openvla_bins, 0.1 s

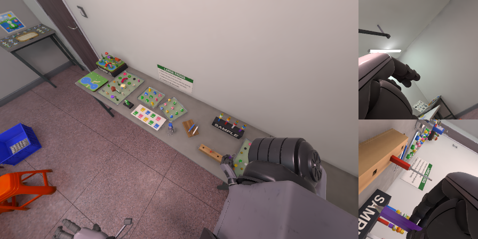R 341 260 809, 54 -63 56, -83 -48 27, 6, tips 15 36 124, 21 57 126, 5 57 125, -12 42 56, -28 40 51. L -378 407 457, -77 14 62, 58 56 59, 96, tips 15 12 123, 26 -105 124, 5 -106 125, -16 -106 122, -40 -102 103. Base. Camera 983, 0 -50 -87

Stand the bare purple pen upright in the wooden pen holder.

128 132 133 131 131 127 0 128 128 128 128 128 128 128 128 128 128 128 128 128 128 128 128 128 128 128 128 128 255 128 128 128 128 128 128 128 128 128 128 128 128 128 128 128 128 128 128
